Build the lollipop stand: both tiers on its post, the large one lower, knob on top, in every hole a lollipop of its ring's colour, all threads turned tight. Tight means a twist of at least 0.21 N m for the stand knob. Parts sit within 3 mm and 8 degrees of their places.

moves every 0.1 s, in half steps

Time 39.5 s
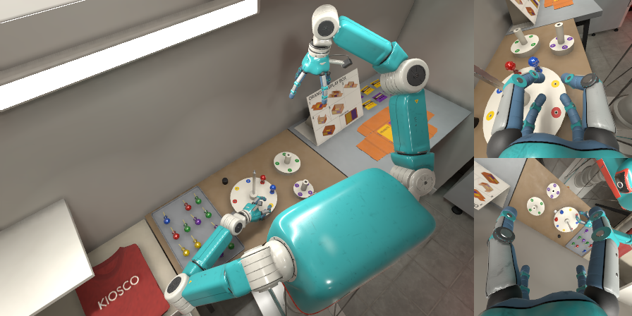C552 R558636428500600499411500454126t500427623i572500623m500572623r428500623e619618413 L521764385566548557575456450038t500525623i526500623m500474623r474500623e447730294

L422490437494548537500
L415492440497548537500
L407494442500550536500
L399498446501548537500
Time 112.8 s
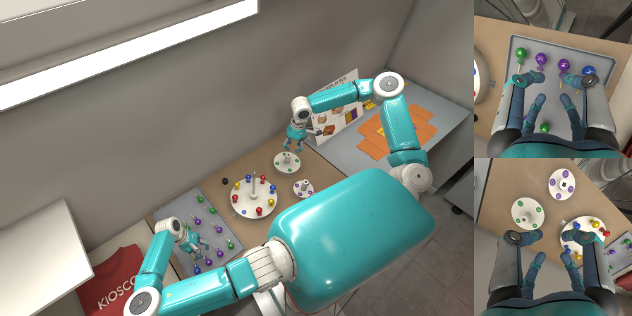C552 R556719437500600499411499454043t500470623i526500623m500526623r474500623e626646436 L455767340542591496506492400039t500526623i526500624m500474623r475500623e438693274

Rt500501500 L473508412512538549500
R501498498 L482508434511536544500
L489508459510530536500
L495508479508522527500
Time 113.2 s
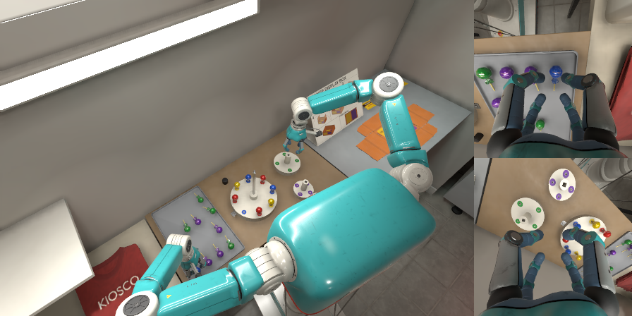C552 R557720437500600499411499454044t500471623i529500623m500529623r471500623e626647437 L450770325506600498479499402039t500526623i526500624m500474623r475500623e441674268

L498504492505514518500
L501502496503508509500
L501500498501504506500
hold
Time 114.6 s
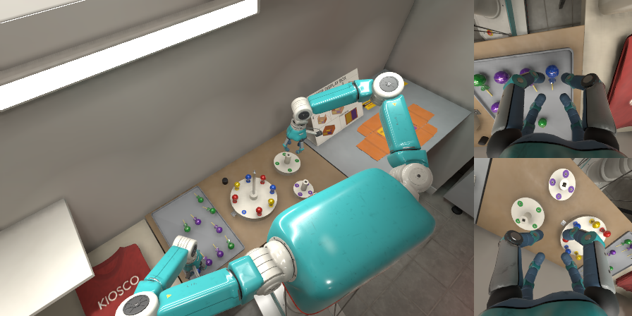C552 R556720437500600499411499454044t500471623i529500623m500529623r471500623e626647436 L450771324499600500473500404039t500526623i526500624m500474623r475500623e441673267

R494498508505498503500
R491500513509498508500
R487498520512496511500
R485496526515494513500
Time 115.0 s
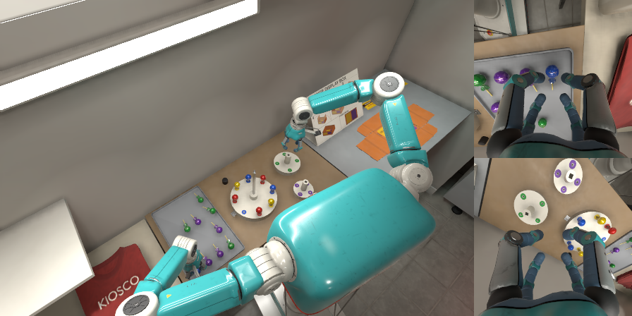C552 R554720441494600505412498452044t500471623i529500623m500529623r471500623e626647437 L450771324499600500473500404039t500526623i526500624m500474623r475500623e441673267

R479494531519492518500
R474492535521490522500
R470488538523486523500
R467482538526484525500
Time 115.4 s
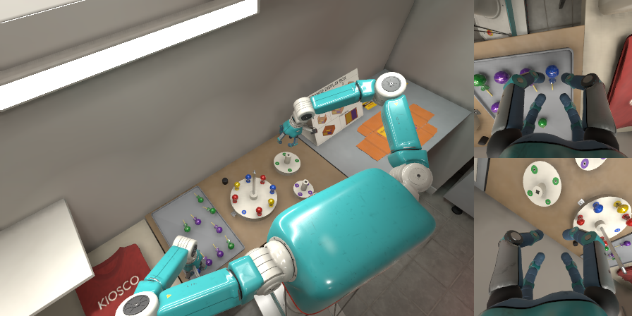C552 R548719449479596520417493445044t500471623i529500623m500529623r471500623e629647437 L450771324499600500473500404039t500526623i526500624m500474623r475500623e441673267

R463476537530480527500
R459470535531476528500e513498499
R458464530532472531500e516496498
R457458521534468532500e517498500
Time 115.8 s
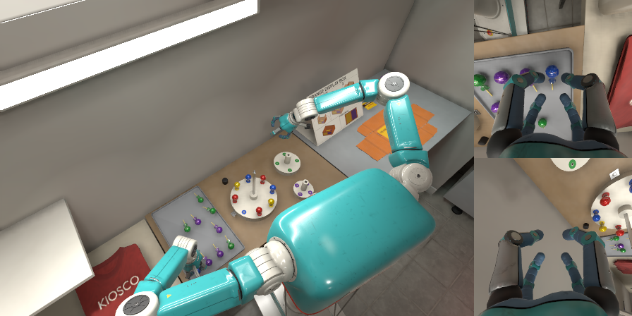C552 R539712457454582535430491429044t500471623i529500623m500529623r471500623e632647437 L450771324499600500473499404039t500526623i526500624m500474623r475500623e441673267

R457454510535464531500e516502501
R458452498535460531500e521504502
R461450486534456528500e521504502
R469452472535450526500e523504501
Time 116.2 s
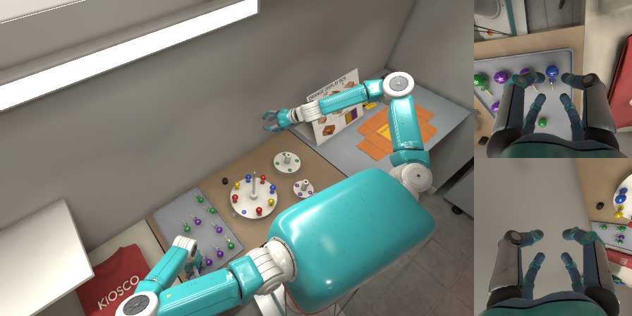C552 R529702458428559536455499410044t500471623i529500623m500529623r471500623e636647437 L450771324499600500473499404039t500526623i526500624m500474623r475500623e441673267

R476454457536446525500e523504501
R485462444535444519500e523506501
R494470433536442515500e523506501
R504484426537438510500e522506500
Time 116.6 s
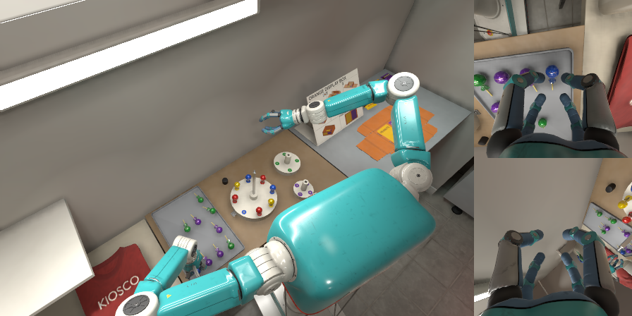C552 R524693446409540514495522403044t500471623i529500623m500529623r471500623e640648437 L450771324499600500473500404039t500526623i526500624m500474623r475500623e441673267

R519496421535436505500
R533510419536436500500
R544520421536436497500e524506500
R554534428536438490500e522510500
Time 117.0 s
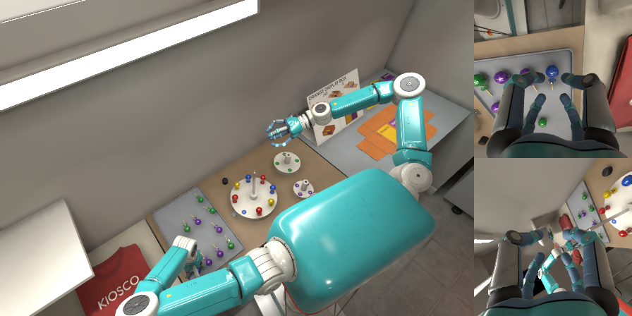C552 R529695430409539485533544417044t500471623i529500623m500529623r471500623e645648437 L450771324499600500473499404039t500526623i526500624m500474623r475500623e441673267

R566546438536440486500e523506498
R574552448537442481500e523504498
R579556462538446480500e518504498
R583560477537450477500e517502497
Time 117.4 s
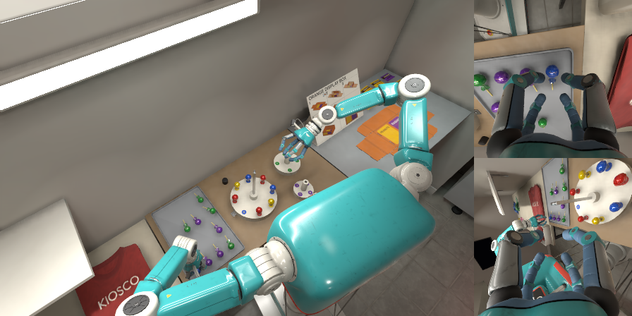C552 R546708416431559459572556459044t500471623i529500623m500529623r471500623e650650436 L450771324499600500473500404039t500526623i526500624m500474623r475500623e441673267

R585560492537454474500e517502497
R584558504538458473500e517504497
R582552514536464471500e517504497
R580544525535468473500e512502496
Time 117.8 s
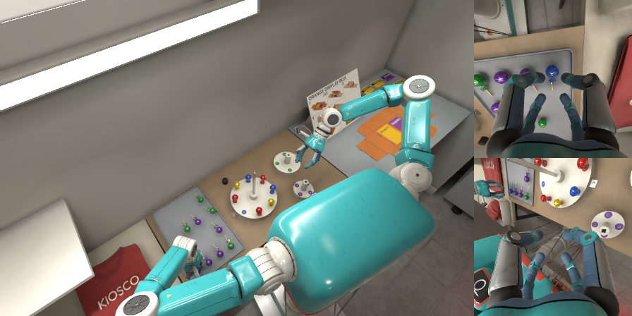C552 R565721416458582462589545499044t500471623i529500623m500529623r471500623e654650436 L450771324499600500473499404039t500526623i526500624m500474623r475500623e441673267

R574538530535470473500e511500498
R569532534532474474500e511502498
R562524537530480477500e512502496
R555518537529482479500e509502497
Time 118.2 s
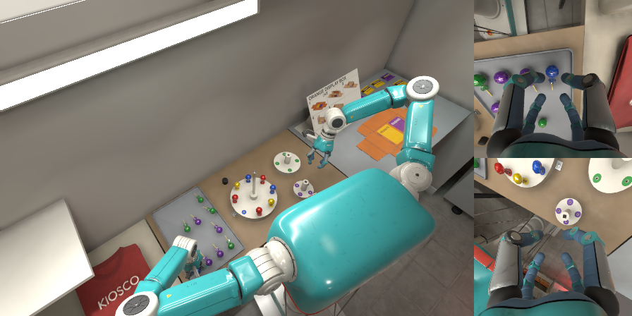C552 R581730424481596478593524526044t500471623i529500623m500529623r471500623e658651435 L450771324499600500473499404039t500526623i526500624m500474623r475500623e441673267

R547512534525486481500e507500497
R539508531521488483500e506500499
R533504530519490486500e506500499
R528502523517494490500e506502499
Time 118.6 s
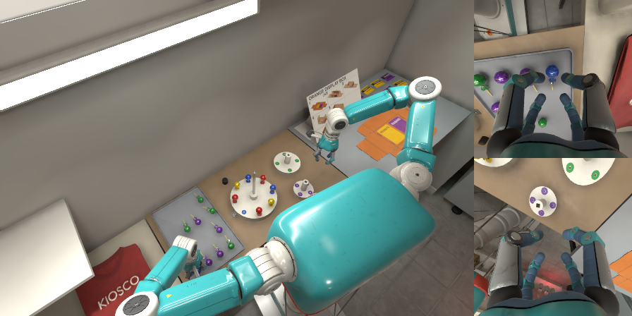C552 R590732432495600493592507538044t500471623i529500623m500529623r471500623e659651434 L450771324499600500473500404039t500526623i526500624m500474623r475500623e441673267

R520500516513496492500
R512500511509496494500
R506498506
hold
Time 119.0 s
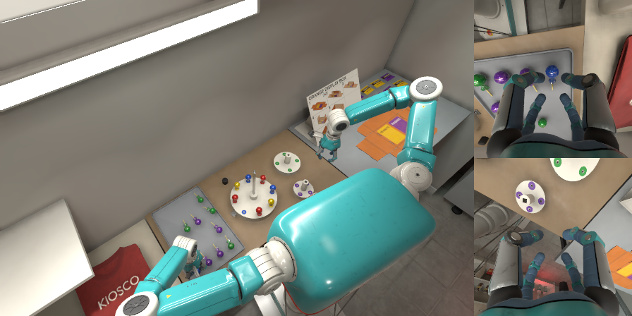C552 R593733435500600500592500540044t500471623i529500623m500529623r471500623e660651434 L450771324499600500473500404039t500526623i526500624m500474623r475500623e441673267

R501498498
hold
hold
R490506508 L500516500
R478514519 L500534500502500501500
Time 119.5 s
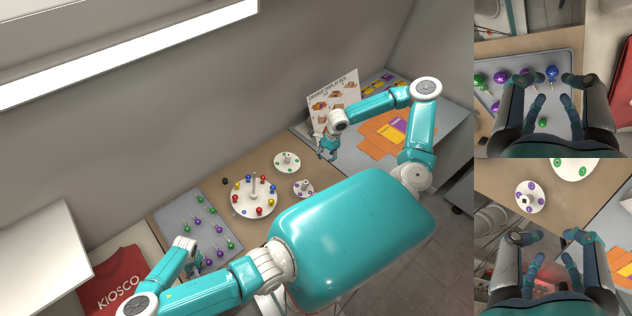C552 R593733435500600500592500540044t500471623i529500623m500529623r471500623e659651435 L450771324499600500473499404039t500526623i526500624m500474623r475500623e441675267

R459526532 L498548499
R444536544 L498554499e497556498
R430548557 L500546500
R421554567 L501530503
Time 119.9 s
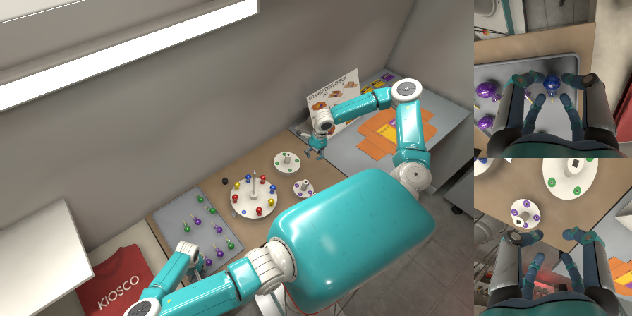C552 R583740443500600500592500540044t500471623i529500623m500529623r471500623e646657440 L450782324499600500473500404039t500526623i526500624m500474623r475500623e440687266

R417556569 L500516500
R417554565 L501506498
R431550555e421550507 L501500498
R450546541
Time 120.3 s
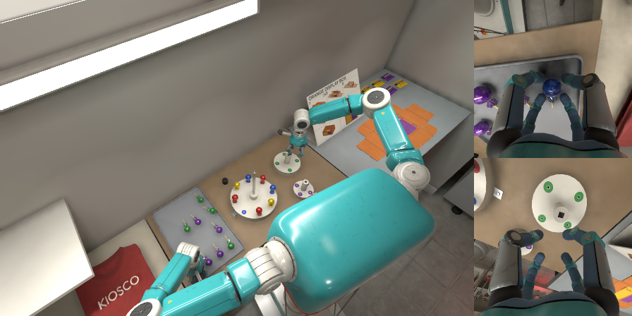C552 R564754459500600499592500540044t500471623i529500623m500529623r471500623e627669443 L450786325499600500473500404039t500526623i526500624m500474623r475500623e441690266

R472534524
R486524510500500500500 L501498498
R495512504 L501498498501500498500
R500506500
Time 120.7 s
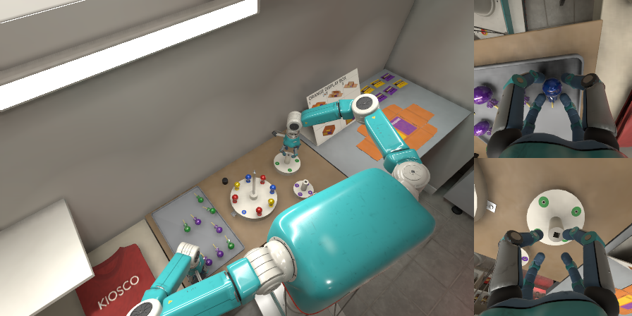C552 R560760463501600499592500540044t500471623i529500623m500529623r471500623e621675443 L450786325499600501473500404039t500526623i526500624m500474623r475500623e441690266

hold
R501498498
hold
hold
R501510503502500501500 Lt500495500i494500500m500506500r506500500
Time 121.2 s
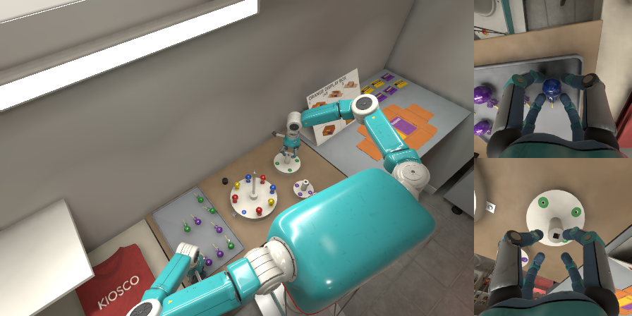C552 R560761463500600500592500540044t500471623i529500623m500529623r471500623e621675443 L450786325499600501473501404039t500526623i526500624m500474623r475500623e441690266

R499526504
R499540504502500501500 Lt500495500i494500500m500506500
R499542504 Lt500495500i494500500m500506500r506500500
R501534503501500503500 Lt500495500m500506500r506500500
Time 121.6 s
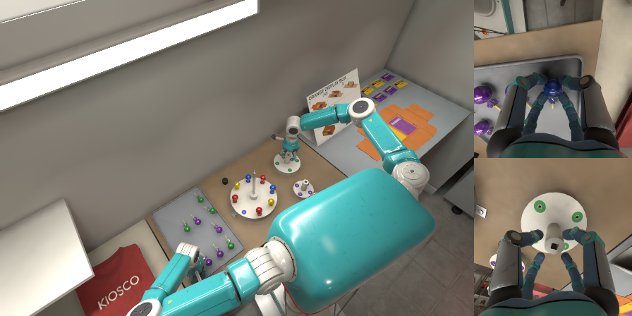C552 R559769464500600501592500540044t500471623i529500623m500529623r471500623e619681443 L450786325499600501473501404028t500521623i521500624m500480624r480500624e441690266

R499524502 Lt500500499i499500499m500504499r501500499
R498512499 Lt500494497i490500495m500509496r508500496
R501504498 Lt500489494i482500491m500516491r516500491
Lt500485493i478500489m500520489r521500489
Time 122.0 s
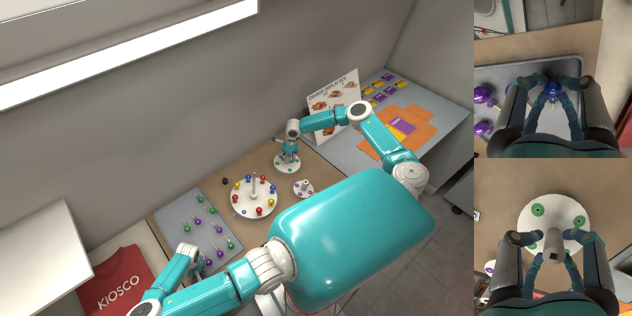C552 R559773464499600501592501540044t500471623i529500623m500529623r471500623e619683443 L450786325499600501473501404025t500520623i519500623m500482623r481500623e441690266

L500496500
L500490500498496496500
L500482500496492492500
L504472505493488486500
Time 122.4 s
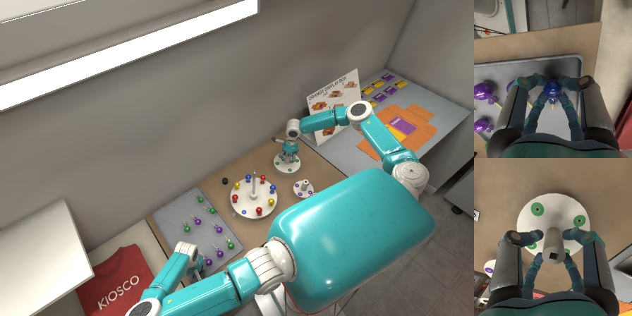C552 R559773464499600501592501540044t500471623i529500623m500529623r471500623e619683443 L450784325502600499476500403024t500520623i519500623m500482623r482500623e440688267

R500498500 L510460514490482479500
L523450535485476468500
L536444553481470460500
L551446571481466456500
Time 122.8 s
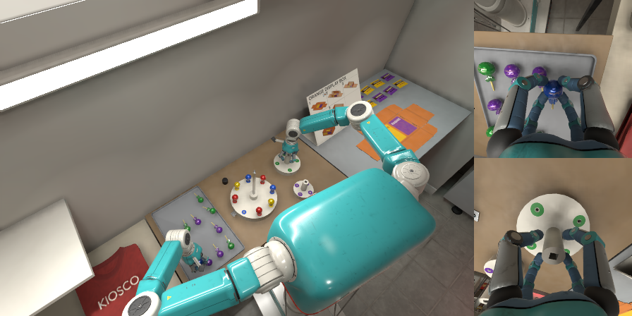C552 R559773465499600501592501540044t500471623i529500623m500529623r471500623e619683443 L455774332525596491493493401024t500520623i519500623m500482623r482500623e438690272

L562454583480464455500
L568464589480466458500
L568472592482468459500
L570478593482470459500
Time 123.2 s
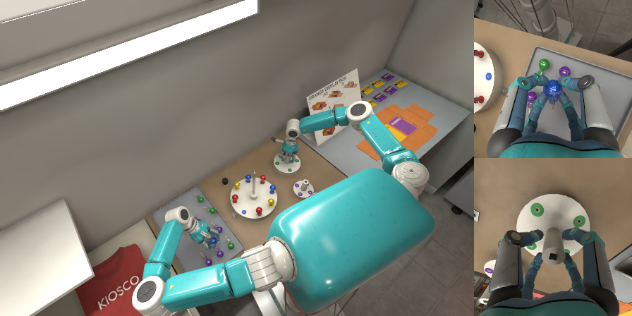C552 R559773465499600501592501540044t500471623i529500623m500529623r471500623e619683443 L470766351557581489514477404024t500520623i519500623m500482623r482500623e437706286

L573484593482470462500
L573490593482468462500
L571494591482466459500
L567500586480466458500
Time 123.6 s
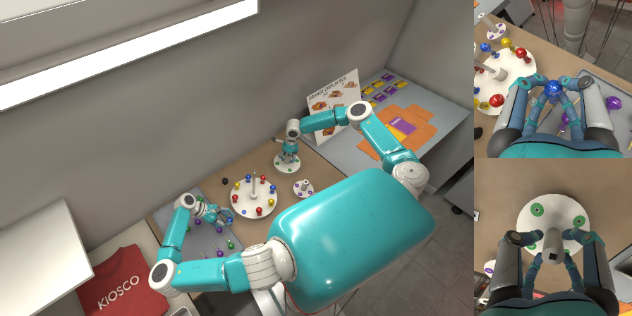C552 R559773465499600501592501540044t500471623i529500623m500529623r471500623e619683443 L484763370578562494525461411024t500520623i519500623m500482623r482500623e441721303

L563506579480468458500
L551508561482470462500
L537510542485472466500
L520510523489476473500i479501489r519501490
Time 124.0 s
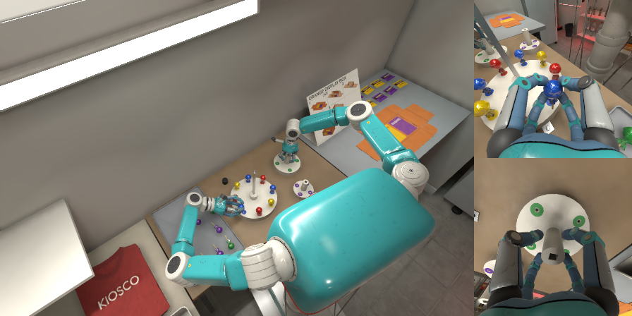C552 R559773465499600501592501540044t500471623i529500623m500529623r471500623e619683443 L497765387594532509528438427024t500520623i519500623m500482623r482500623e450733311

L511506512492484480500i479501489r519501490
L505504503495490487500i479501489r519501490
L503502499497492493500i479501489r519501490
L501500498499496497500i479501489r519501490
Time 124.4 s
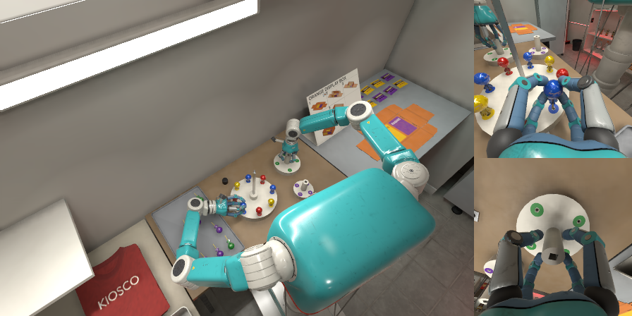C552 R559773465499600501592501540044t500471623i529500623m500529623r471500623e619683443 L499766389596522516528432432024t500520623i519500623m500482623r482500623e452736309

L501498498499498497500i479501489r519501490
Li479502489r519502490
Li480502489r519502490
Li480502489r519502490
Li480502489r519502490
Li480502490r519502490
